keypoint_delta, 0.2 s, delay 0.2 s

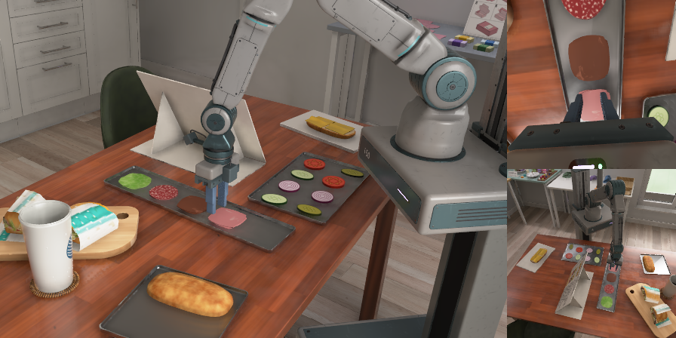R -51 684 1160, 0 100 0, 54 0 84, 33. Base. Camera 717, 2 45 89, 100 -5 0

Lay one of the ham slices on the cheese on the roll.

R504514498500500499499501500 B500500500
